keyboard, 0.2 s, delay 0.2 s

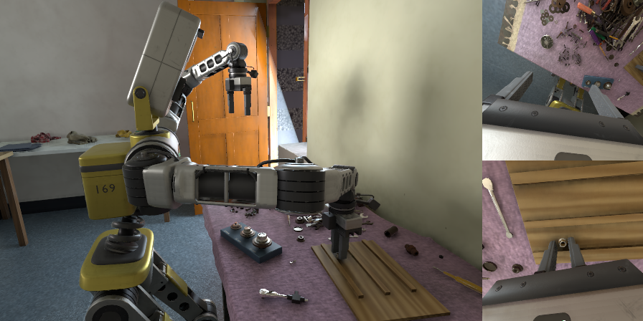R 247 447 711, 0 100 0, 27 0 -96, 23. L -11 100 1111, 0 100 0, 50 0 -87, 110. Base. Camera 472, -1 25 97, 100 4 0

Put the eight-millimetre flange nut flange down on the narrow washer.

R> x23
